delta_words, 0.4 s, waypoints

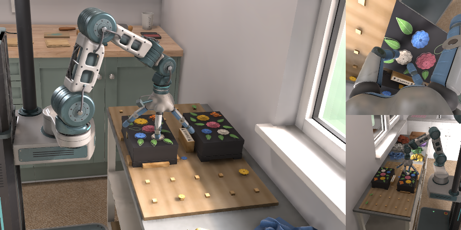R -3 714 1409, -1 100 -1, 5 1 100, 34, tips 0 -26 158, 124 0 138, 0 27 158, -124 0 138. Base. Camera 837, 3 42 91, 100 -7 0

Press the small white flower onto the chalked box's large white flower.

R left 1 up 6 near 19 tipnear 4 close 3t500500500i500500500m500498500r500500500 B500500500
